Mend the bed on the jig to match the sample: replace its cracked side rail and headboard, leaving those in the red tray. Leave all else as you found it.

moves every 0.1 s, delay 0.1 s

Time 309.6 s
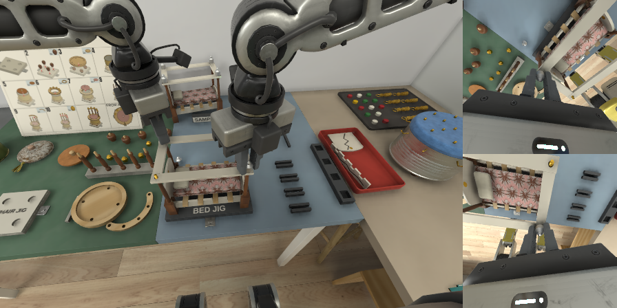C549 R507569303500600500593500536016e574488298 L462569324500600500542500409017e400508286 E494549

R500500500500556500500e492483490 L500500500500556500500
R500500500500554500500 L500500500500555500500
R500500500500550500500 L500500500500550500500
R500500500500545500500 L500500500500545500500e499502500
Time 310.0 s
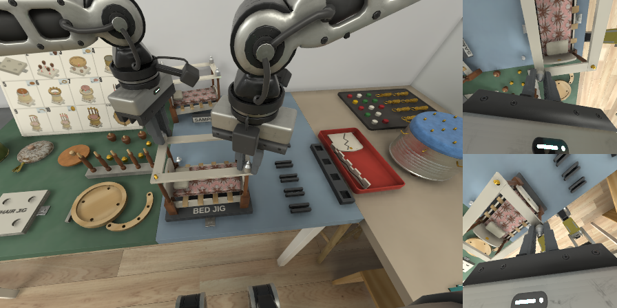C549 R507569303500600500589500455016e570481294 L462569324500600500461500408017e400511287 E494549

R500500500500541500500 L500500500500541500500
R500500500500538500500 L500500500500538500500
R500500500500535500500 L500500500500535500500
R499500500500532500500 L500500500500532500500
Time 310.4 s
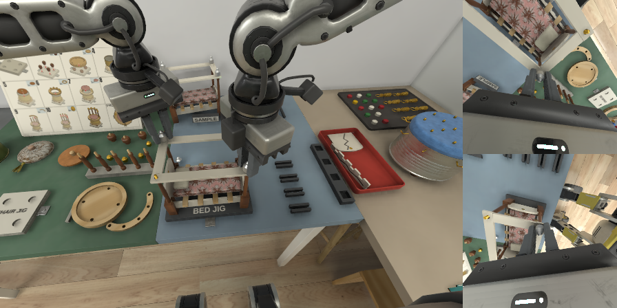C549 R507569303500600500546500411017e567476290 L462569324500600500415500447017e400513287 E494549

R500500500500527500500 L500500500500527500500
R500500501500522500500 L500500500500522500500
R500500500500513500500 L500500500500513500500
hold
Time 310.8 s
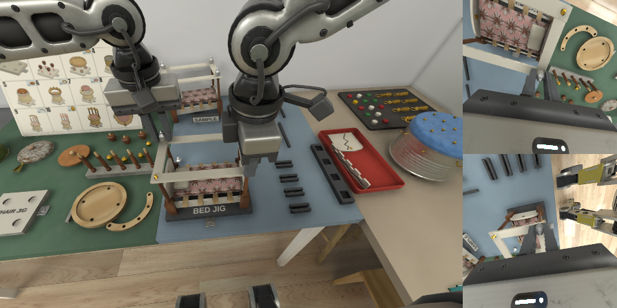C549 R507569303500600500507500400016e564473287 L462569324500600500401500486016e400515287 E494549

hold
R500500500500513500500e492493493 L500500500500514500500e500498499
R500500500500525500500e479482480 L500500500500525500500
R500500500500519500500 L500500500500519500500
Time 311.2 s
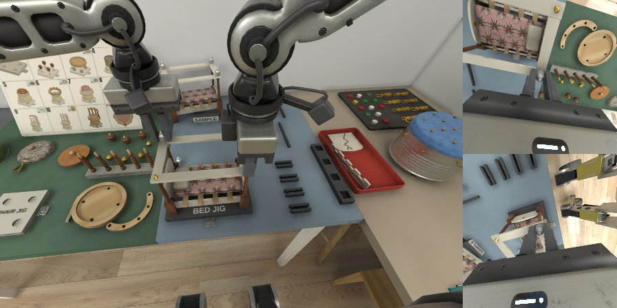C549 R506569302500600500496500400016e562471286 L462569324500600500400500497016e399514287 E494549

hold
R500500501500502500500 L500500500
hold
R500500500500501500510 L500500500500501500510
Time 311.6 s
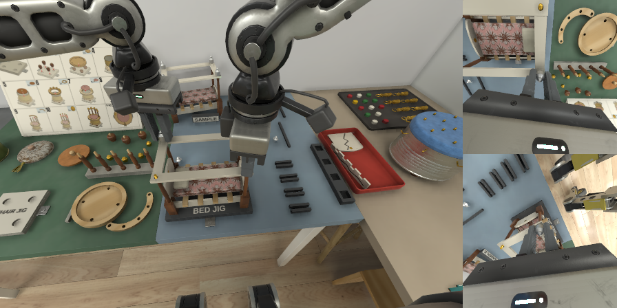C549 R506569302500600500480500402016e558468282 L462569324500600500401500513017e400514287 E494549

hold
hold
hold
R500500500500498500500 L500500500500498500500
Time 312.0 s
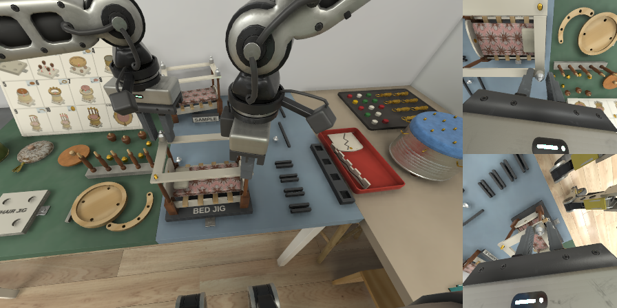C549 R507569303500600500479500402026e558468282 L462569324500600500401500514027e400514287 E494549

R500500500500486500500 L500500500500487500500
R500500500500473500500 L500500500500473500500
R500500500500459500500 L500500500500459500500
R500500500500450500500 L500500500500450500500
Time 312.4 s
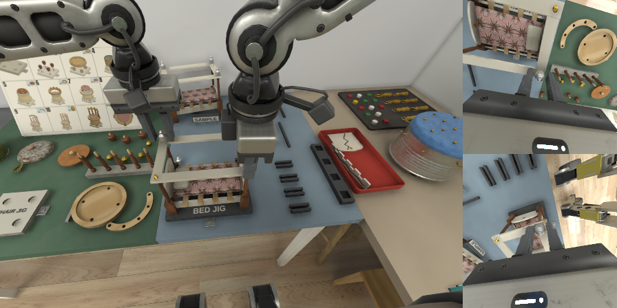C549 R507569302500600500508500400026e560469284 L462569324500600500401500485027e400514287 E494549

R500500500500446500500 L500500500500446500500e500492498
R500500501500447500500 L500500500500446500500
R500500500500456500500 L500500500500456500500
R500501500500468500500 L500500500500468500500
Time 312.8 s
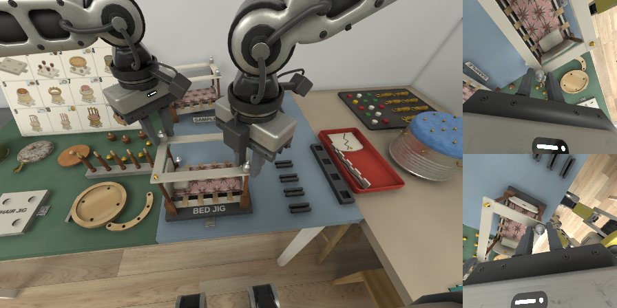C549 R506569303500600500576500435026e566476290 L462569324500600500440500420027e400512287 E494549

R500501500500483500500 L500500500500483500500
R500500500 L500500500500494500500
hold
R500500500500500500473 L500500500500500500473
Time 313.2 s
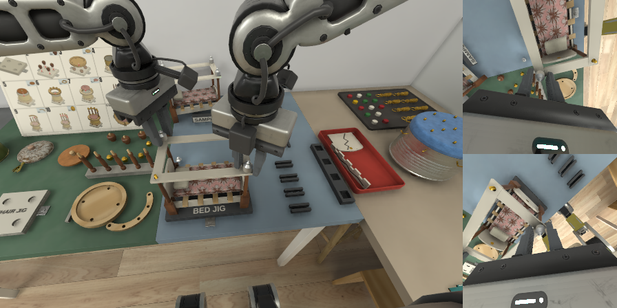C549 R506569303500600500588500453026e569479292 L462569324500600500460500408027e400511287 E494549

hold
hold
hold
R500500500500504500500 L500500500500504500500
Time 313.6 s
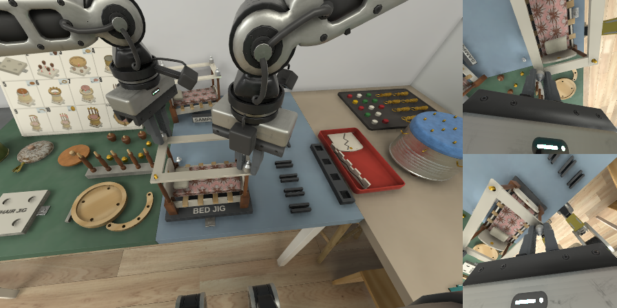C549 R507569303500600500588500453017e569479292 L462569324500600500460500408017e400511287 E494549

R500500500500521500500e494490493 L500500500500522500500
R500500500500540500500 L500500500500540500500
R500500500500544500500 L500500500500543500500
R500500500500540500500 L500500500500540500500
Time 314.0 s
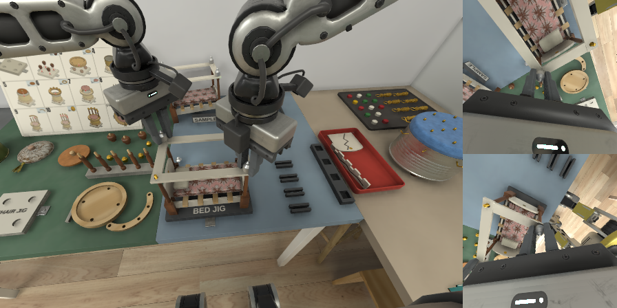C549 R507569303500600500564500423017e566476290 L462570324500600500428500430017e400512287 E494549

R500500500500535500500 L500500500500536500500e500501500
R499500500500531500500 L500500500500532500500
R500500500500527500500 L500500500500527500500
R500500501500522500500 L500500500500522500500
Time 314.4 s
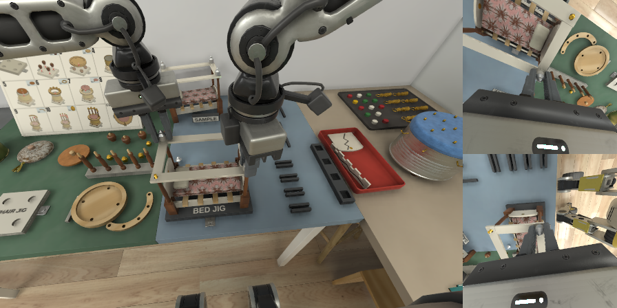C549 R506569302500600500519500402017e562471286 L462569324500600500403500474017e400513287 E494549

R500500500500513500500 L500500500500513500500
hold
hold
R500500500500500500514 L500500500500500500514
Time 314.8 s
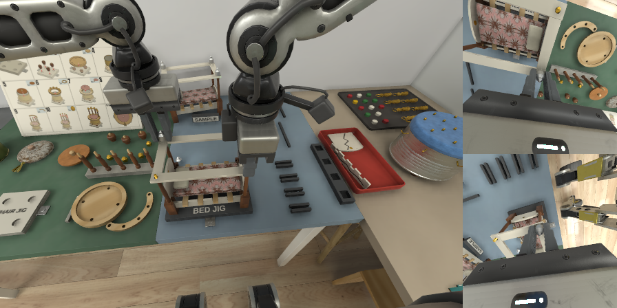C549 R507569303500600500503500400016e560469284 L462569324500600500401500490016e400514287 E494549

hold
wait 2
R500499500 L500499500
R500494500 L500494500
R500487500 L500487500
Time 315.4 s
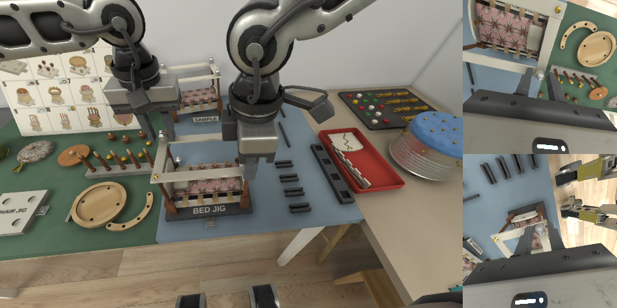C549 R507569303500600500503500400030e560469284 L462569324500600500401500490030e400514287 E494549

R501481502500498500500 L500479500500499500500
R503478506500496500500 L500475501500496500500
R508485515500489500500 L500482503500488500500
R513494526500481500500 L499491505500478500500e503490499
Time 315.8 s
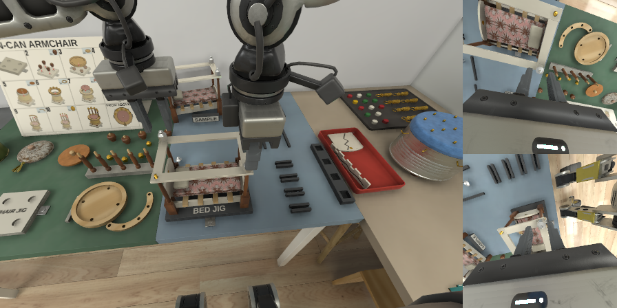C549 R507562304500600500506500400030e564468281 L462561324500600500401500487030e400511287 E494549

R518501536500474500500 L499498507500466500500
R521503543500469500500e528532525 L499500510500457500500
R522504546500467500500e530541528 L499501511500452500500
R524506547501466500500e523537522 L498501511500450500500
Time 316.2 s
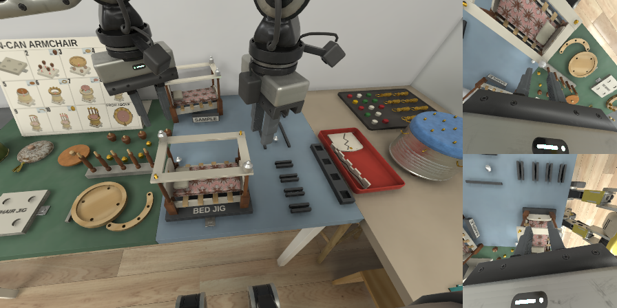C549 R515560318500600500542500409030e574477289 L462559327500600500418500443030e402508287 E494549

R523511545501465500500 L498501511500449500500
R521516543501465499500 L498501510500449500500
R520523542501465499500 L498501511500449500500
R519527540500465500500 L498501511500449500500
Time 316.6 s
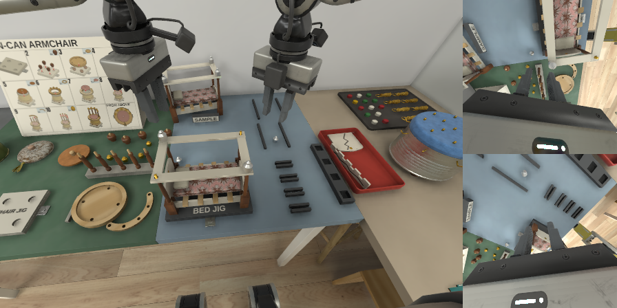C549 R525565338500600500581500442030e581492297 L461559332500600500480500402030e404506288 E494549

R519529538500466500500 L499501511500449500500e506493501
R518531537501467500500 L499501511500449500500e507492501
R514537531501472501500 L498501511500449500500
R509543522501480501500 L498504510500449500500
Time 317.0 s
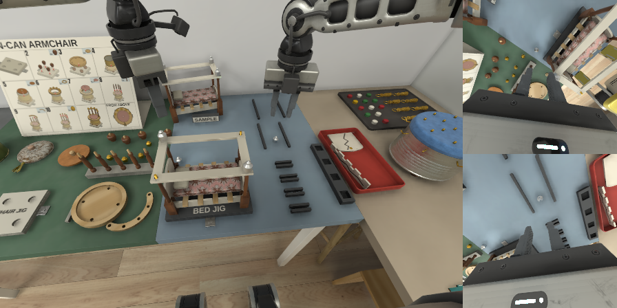C549 R534578355500600499599500489030e581505304 L460560337500600500554500416030e406503288 E494549

R504544512501489500500 L499512509500453500500
R501540505501495500500 L499522506500458500500
R499529501 L499536503500463500500
R499518500 L500546501500468501500
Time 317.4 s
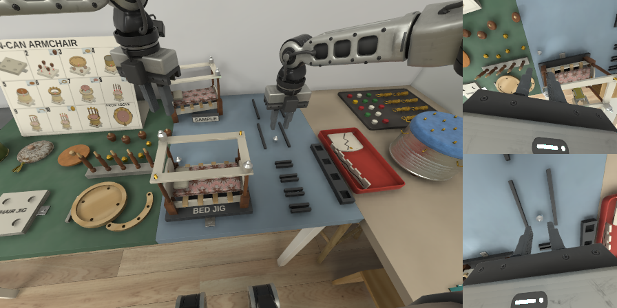C549 R537596361500600499600500509030e578516308 L460565340501600500596499472030e408504290 E494549

R499508500 L501551499500477500500e503516507
R500502500 L501552498501486500500
L500548498
L499542499
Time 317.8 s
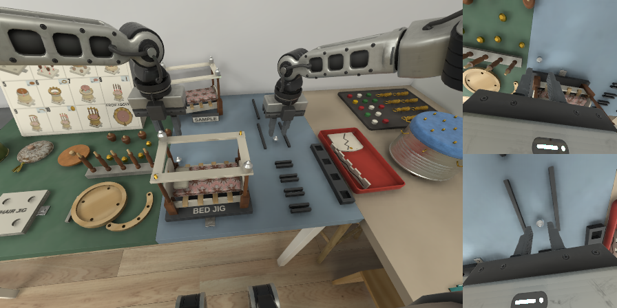C549 R537601361500600500600500509030e578519308 L460586340500600500600500508030e409511293 E494549

L500531500
L500519499500500500500
L500508499
hold
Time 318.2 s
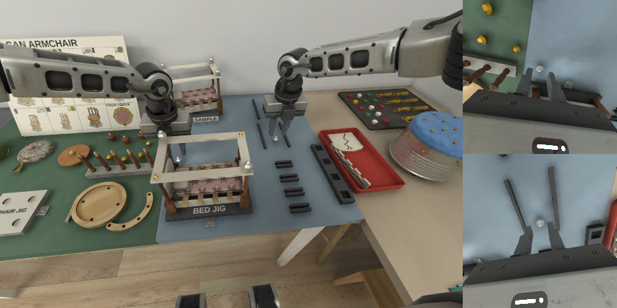C549 R537601361500600500600500509030e578519308 L460601340500600500600500509030e410519295 E494549

hold
R500504500 L500503500
R500508500 L500507500
R500514500 L500514500
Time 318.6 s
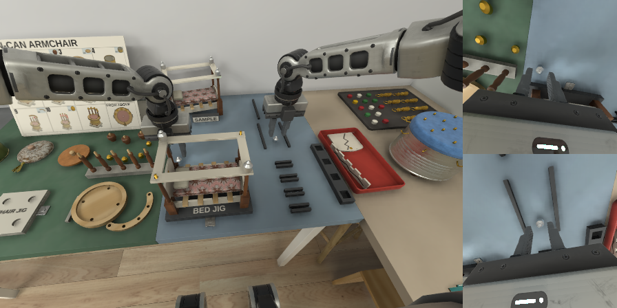C549 R537602361500600500600500509030e578519308 L460602340500600500600500509030e410519295 E494549

R500517500 L500517500
R500515500 L500515500
R500509500 L500510500
R500505500
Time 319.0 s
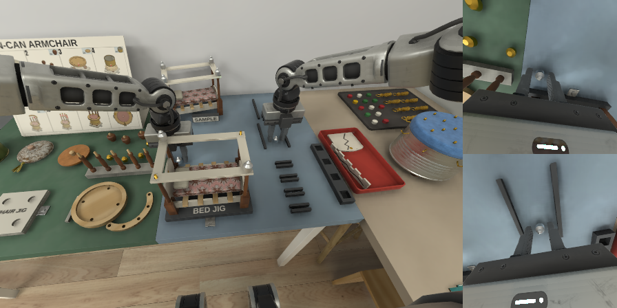C549 R537608361500600500600500509030e577522309 L460608340500600500600500509030e411523295 E494549

hold
hold
R500499500500500500470 L500500500500500500470
hold
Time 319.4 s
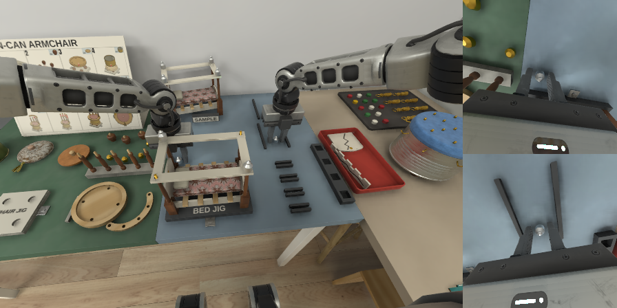C549 R537609361500600500600500509030e576523309 L460609340500600500600500509030e412523296 E494549

hold
hold
R500500500
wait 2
R500494500500497500500 L500494500
R500485499500492500500e500489500 L500485500
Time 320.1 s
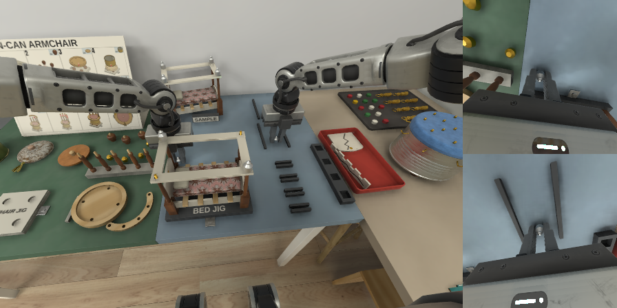C549 R537609361500600500600500510016e576523309 L460609340500600500600500509016e412523296 E494549

R498471498500483500500 L500470500
R496461496500472500500 L500458500
R493457492500461500500 L500450500
R489459487500452500500 L500447500500498500500
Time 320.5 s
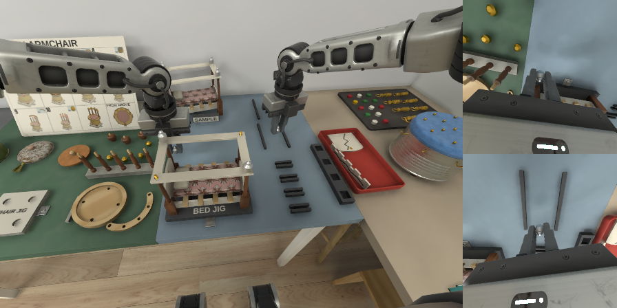C549 R536595360500600500591500541016e578517308 L460595340500600500600500509016e410517294 E494549

R486463485500448500500 L500447500500486500500e499470491
R484466484500448499500 L500449499499472500500
R484468483500448499500 L501451498499461500500
R484468483499448500500e499486496 L501455495500455500500
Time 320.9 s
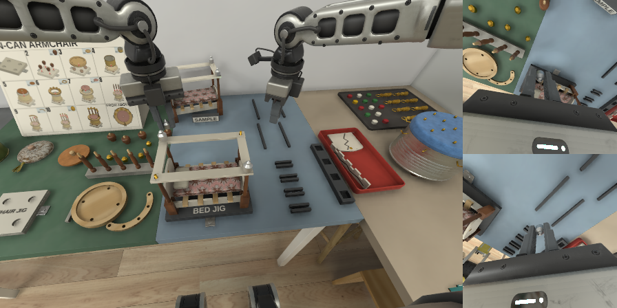C549 R529579353500600501536499593016e581510305 L460571339500600500593500537016e409505290 E494549

R484468483499448500500 L502468484500456500500
R484469483500447500500 L503481470500458500500
R482474481500447500500 L505491458500458500500
R481480479499448500500 L507496450499457500500
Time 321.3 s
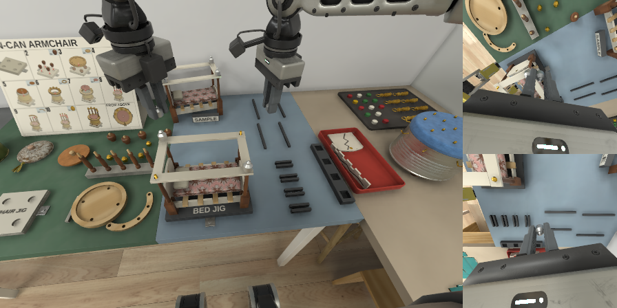C549 R522565346500600501459499591016e581504304 L461559330500600501551499586016e407495284 E494549

R479486478499448500500e493495501 L506499446499457500500e491477476
R478491477500448500500e492496502 L506499447499458500500
R477494475500448500500e491499503 L506500453499463500500
R478496476500450500500e490501504 L505502463499471500500e508474478
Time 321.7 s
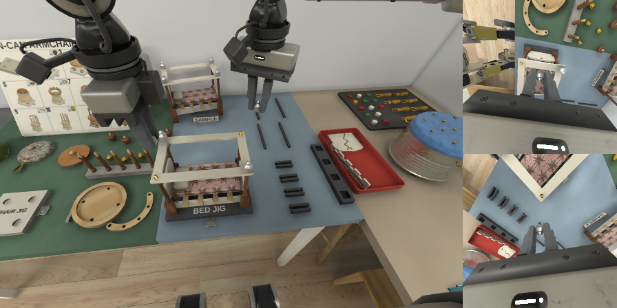C549 R513560336500600500406500535016e578503304 L463559307500600500491500600016e403485274 E494549

R481497481499458500500e490501503 L503506478499482500500e516472481
R486499485499468500500 L502508491500491500500e516480489
R492505491500481500500 L500507498e509491496
R496509496500492500500
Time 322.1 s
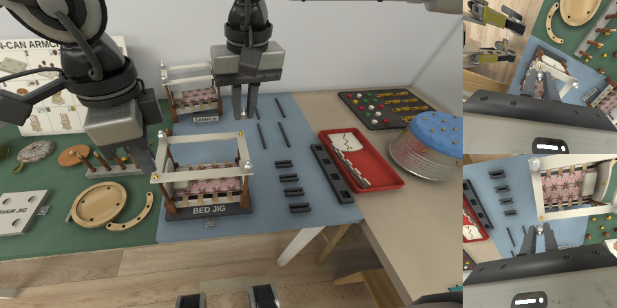C549 R505559328500600500402500478016e574503306 L464561299500600500467500594016e408475267 E494549

R499507498500497500500 L500500500
R500502500
hold
hold
R500504500 L500504500
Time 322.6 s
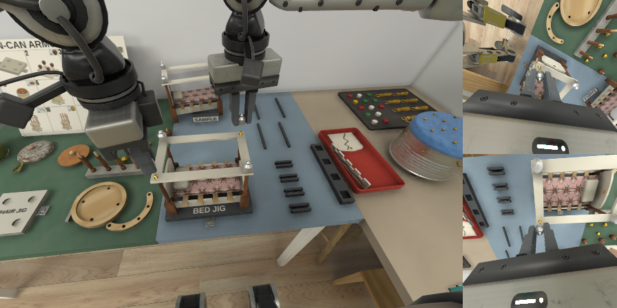C549 R504561327500600500404500474016e573504306 L464561299500600500467500595016e408474266 E494549

R500509500 L500509500e504499502
R500512500 L500512500e507497503
R500512500 L500512499e507497503
R500509500 L500509499e505498502
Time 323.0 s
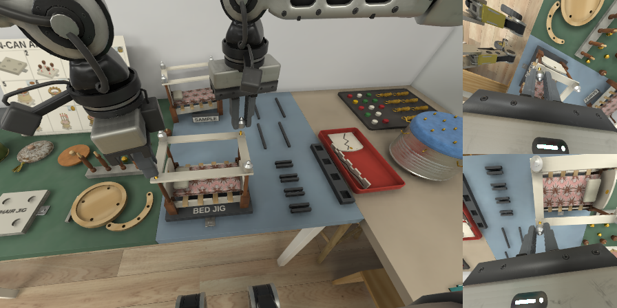C549 R504564327500600500403500474016e573505307 L464564299500600500467500595016e410474267 E494549

R500506500 L500506500e503499501
R500505500 L500505500e503499501
R500505500 L500505500e503499502
R500504500 L500503500e502500501
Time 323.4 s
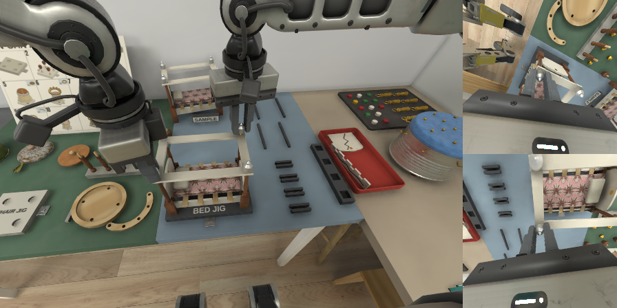C549 R504568327500600500403500474016e573507307 L464568299500600500467500595016e412473268 E494549

Le501500500
hold
hold
R500501500500518500500 L500501500500511500500
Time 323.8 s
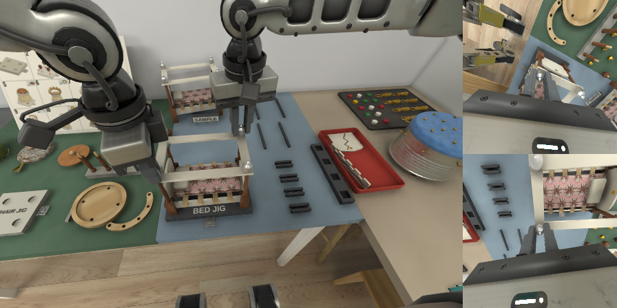C549 R504568327500600500403500474016e573507307 L464568299500600500467500595016e413473268 E494549

R500501500500536500500 L500501500500523500500
R500501500500547500500 L500501500500537499500
R500501500500552500500e499490497 L500501500500549500500
R500501500500555500500 L500501500500555500500
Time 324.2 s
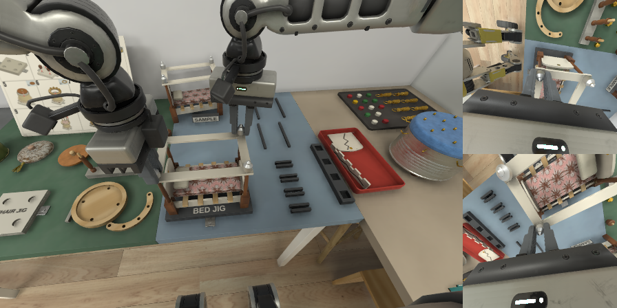C549 R504568327500600500404500528016e573506307 L464569299500600500509500600016e409476270 E494549

R500501500500556500500 L500501500500556500500
R500501500500555500500 L500501501500556500500
R500501500500555500500e497490497 L500501500500556500500
R500501500500556500500 L500501500500555500500
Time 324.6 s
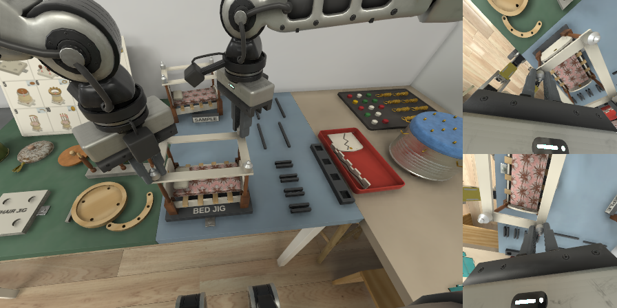C549 R504569327500600500456500590016e572502306 L464569299500600500580500560016e404484274 E494549

R500501500500556500500 L500501500500555500500e493513505
R500501500500555500500 L500501500500556500500
R500501500500555500500e495488495 L500501500500556500500
R500501500500555500500 L500501500500555499500
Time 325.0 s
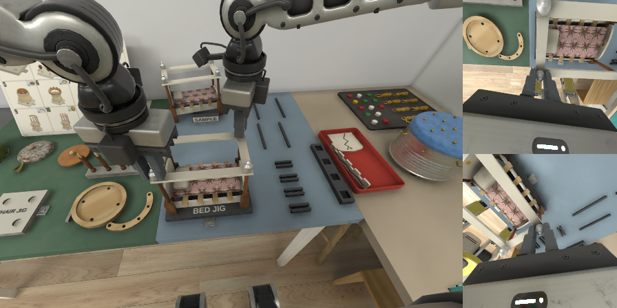C549 R504569327500600500538500593016e571498304 L464569299500600500598500480016e400489276 E494549

R500501500500556500500 L500501500500555499500e495511503
R500501500500556500500 L500501501500556500500
R500501500500555500500 L500501500500556500500
R500501500499555500500e492487494 L500501500500555500500
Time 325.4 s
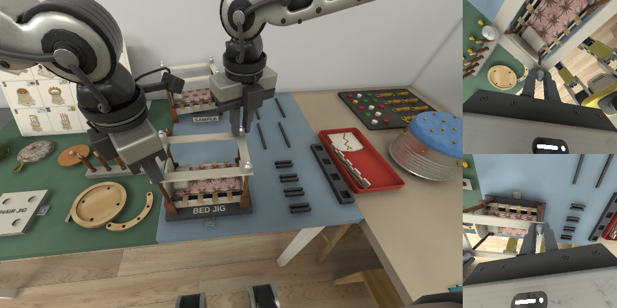C549 R504569327500600500594500534016e569492302 L464569299500600500551500414016e398495278 E494549

R500501500499555500500 L500501500500555500500
R500501500500555500500 L500501500500555500500e498509503
R500501500500556500500 L500501501500555500500
R500501500500556500500e492491495 L500501501500556500500
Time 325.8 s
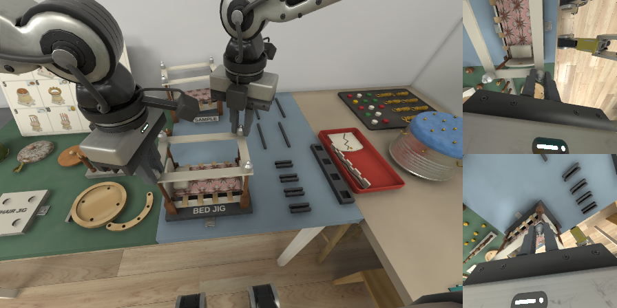C549 R504569327499600500588501453016e565487299 L464569299500600500471500404016e396500279 E494549

R500501500500555499500e494494497 L500501501500556500500
R500501500499555500500 L500501500500555500500
R499501500499553500500 L500501500500554500500e499507502
R499501500500543500500 L500501500500550500500
